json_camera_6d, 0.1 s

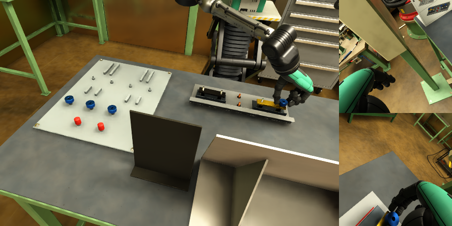R 355 -38 666, -6 72 69, 100 3 5, 24, tips 15 27 124, 23 66 126, 6 66 126, -10 40 65, -22 39 59. L 794 -239 642, -6 72 69, 10 -68 72, 96, tips 15 12 123, 21 -106 124, 4 -106 125, -13 -107 122, -28 -104 102. Base. Camera 457, 6 -72 -69
{"right": {"position": [0.355, -0.038, 0.666], "rotation": [-0.018, -0.695, 0.719, 0.998, 0.029, 0.053], "gripper": 0.024, "thumb": [0.015, 0.027, 0.124], "index": [0.023, 0.066, 0.126], "middle": [0.006, 0.066, 0.126], "ring": [-0.010, 0.040, 0.065], "little": [-0.022, 0.039, 0.059]}, "left": {"position": [0.794, -0.239, 0.642], "rotation": [-0.994, -0.109, 0.031, 0.097, -0.684, 0.723], "gripper": 0.096, "thumb": [0.015, 0.012, 0.123], "index": [0.021, -0.106, 0.124], "middle": [0.004, -0.106, 0.125], "ring": [-0.013, -0.107, 0.122], "little": [-0.028, -0.104, 0.102]}, "base": [0.000, 0.000, 0.000]}

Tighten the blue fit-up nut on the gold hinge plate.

{"right": {"position": [0.355, -0.038, 0.667], "rotation": [-0.369, -0.662, 0.653, 0.928, -0.221, 0.300], "gripper": 0.018, "thumb": [0.015, 0.030, 0.124], "index": [0.023, 0.063, 0.125], "middle": [0.006, 0.063, 0.125], "ring": [-0.010, 0.040, 0.067], "little": [-0.022, 0.039, 0.060]}, "left": {"position": [0.795, -0.239, 0.642], "rotation": [-0.994, -0.109, 0.030, 0.097, -0.684, 0.723], "gripper": 0.096, "thumb": [0.015, 0.012, 0.123], "index": [0.021, -0.106, 0.124], "middle": [0.004, -0.106, 0.125], "ring": [-0.013, -0.107, 0.122], "little": [-0.028, -0.104, 0.102]}, "base": [0.000, 0.000, 0.000]}
